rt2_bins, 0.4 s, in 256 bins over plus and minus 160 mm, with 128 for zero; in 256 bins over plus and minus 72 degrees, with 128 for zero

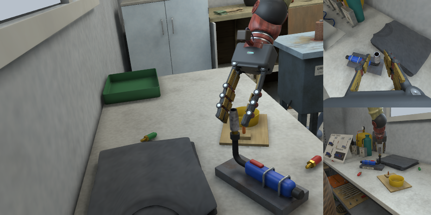R 683 -68 946, 64 27 -72, 40 -92 1, 46. Camera 1091 444 1264, -37 -84 -40, -89 45 -12

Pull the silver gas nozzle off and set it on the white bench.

0 128 128 127 128 128 128 244
